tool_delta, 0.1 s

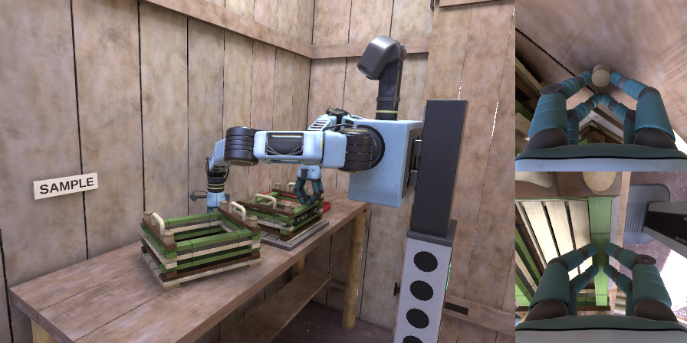R 193 317 1137, 1 100 0, 82 0 -57, 7, tips 19 -12 131, 19 11 131, -19 11 131, -19 -11 131. L -136 420 1111, 0 100 0, -19 0 98, 18, tips 18 17 130, 19 -17 131, -19 -5 130, -19 6 130. Base. Camera 437, 1 19 98, 100 -4 0

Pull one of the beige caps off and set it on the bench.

R500500500500500500501t500500500i500500500m500499500r500500500 L499500500500500500486t500497499i499507498m500505498r500495498 B500500500
